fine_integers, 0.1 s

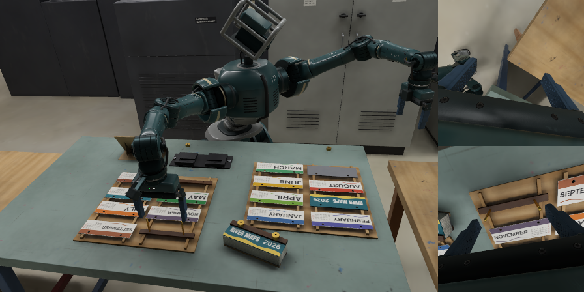R 500 -600 91, 1 1 -100, -65 -76 -1, 110. L 559 340 112, 1 -1 -100, 94 -35 1, 110. Base. Camera 1188 -768 696, -76 39 -51, 49 87 -7
50023,-60047,9069,-29394,10826,-122,11000,55892,34015,11194,25723,17809,30,11000,0,0,0

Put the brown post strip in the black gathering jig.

50036,-60040,9069,-29429,10808,-158,11000,55895,34012,11199,25723,17809,26,11000,-10,-8,-2
